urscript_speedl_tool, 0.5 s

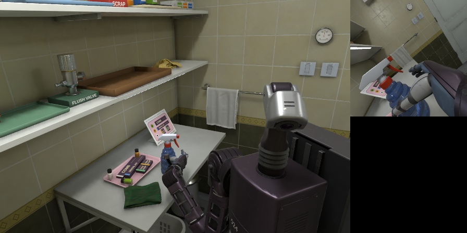R -34 584 983, -46 14 88, 89 0 46, 81, tips 13 -11 103, 18 89 104, 4 90 105, -10 90 102, -23 85 87. Base. Camera 1564, -2 37 93, 100 4 0

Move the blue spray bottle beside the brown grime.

speedl(in_tool([0.000, 0.000, 0.086, 0.00, 0.00, 0.00]), a=5)
rq_move(0)
set_thumb([0.000, 0.000, 0.000])
set_index([0.000, 0.000, 0.000])
set_middle([0.000, 0.000, 0.000])
set_ring([0.000, 0.000, 0.000])
set_little([0.000, 0.000, 0.000])
set_base([0.000, 0.000, 0.000])
